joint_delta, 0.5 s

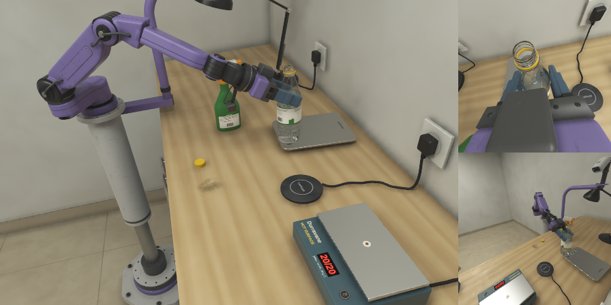R joints 31 -92 51 65 73 26 -87, 359 551 1083, 1 87 -50, 100 -1 0, 57. Camera 1129 261 1493, -81 12 -58, 21 97 -10

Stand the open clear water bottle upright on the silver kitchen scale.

R360548534439454510550494
